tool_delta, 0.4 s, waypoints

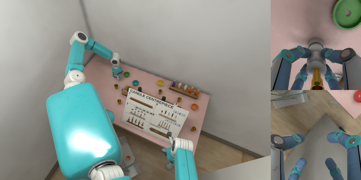R 182 861 149, -1 100 1, 86 1 -50, 51, tips 0 -32 124, 33 0 123, 0 32 123, -32 0 123. L -154 1114 867, 1 100 0, 82 -1 57, 26, tips 0 20 123, 19 0 124, 0 -19 124, -20 0 123. Base. Camera 1177, 0 84 54, 100 0 0

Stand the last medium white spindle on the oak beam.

R499500500499499500499i500500500m500500500r501500500 L499502498500500501483t500484492i477500487m500523487r521500489 B500500500
